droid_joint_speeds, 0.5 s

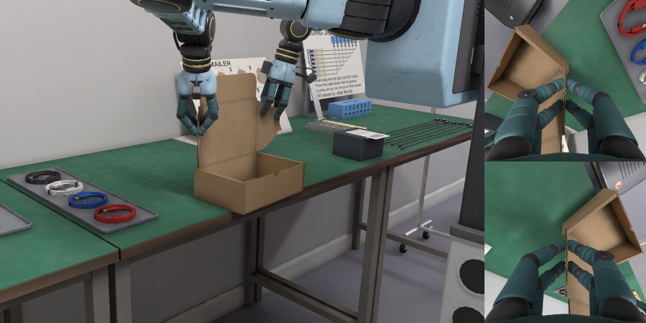R joints 105 36 -119 96 101 -55 -87, 524 -114 180, 15 20 -97, -79 61 1, 0, tips 18 -4 131, 19 8 131, -19 8 130, -19 -5 130. L joints 100 47 -111 104 91 -60 -76, 506 150 182, 17 -18 -97, 68 73 -2, 0, tips 18 6 131, 19 -7 131, -19 -7 130, -19 5 130. Torso joints 760. Base. Camera -353 907 426, 66 -70 -27, -72 -69 3

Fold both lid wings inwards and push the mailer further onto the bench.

[0.14, -0.23, -0.13, 0.13, -0.24, -0.03, 1.48, 1.00, 0.000, 0.000, 0.000, 0.000, 0.000, 0.000, 0.000, 0.000, 0.000, 0.000, 0.000, 0.000, 0.03, -0.21, -0.02, 0.09, -0.27, -0.18, 1.40, 1.00, 0.000, 0.002, 0.003, 0.000, 0.000, 0.000, 0.000, 0.000, 0.000, 0.000, 0.000, 0.000, 0.001, 0.000, 0.000, 0.000]
